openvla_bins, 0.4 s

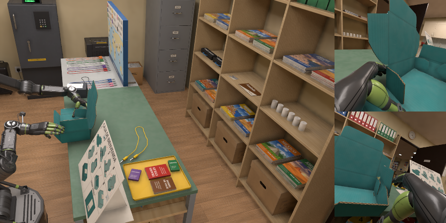R -631 121 1565, 59 47 66, 80 -44 -40, 96, tips 15 -12 123, 21 106 124, 4 106 125, -12 107 122, -28 104 102. L -568 22 1842, 5 91 -40, -97 14 21, 96, tips 20 12 123, 21 -106 124, 4 -106 125, -12 -107 121, -28 -103 103. Base. Camera 1899, 7 -85 -52

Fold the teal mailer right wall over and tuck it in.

127 128 127 128 128 128 255 128 128 128 128 128 128 128 128 128 128 128 128 128 128 128 128 128 128 128 128 128 255 127 127 128 127 128 128 128 128 128 128 128 128 128 128 128 128 128 128
